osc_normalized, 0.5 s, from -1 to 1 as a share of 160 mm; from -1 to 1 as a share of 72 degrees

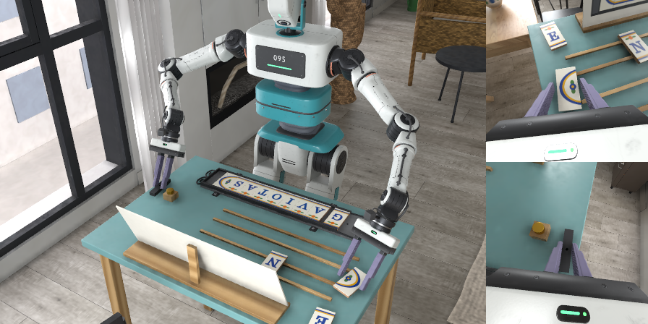R 527 -301 18, 55 6 -84, 10 -99 0, 24. L 633 517 23, 58 -19 -79, -21 -98 8, 66. Base. Camera 1783 928 1168, -71 -48 -52, -54 84 -4

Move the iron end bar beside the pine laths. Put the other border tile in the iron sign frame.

[0.001, 0.001, 0.068, 0.000, 0.000, 0.000, 0.78, 0.000, 0.001, 0.043, 0.000, 0.000, 0.000, 0.29, 0.000, 0.000, 0.000]
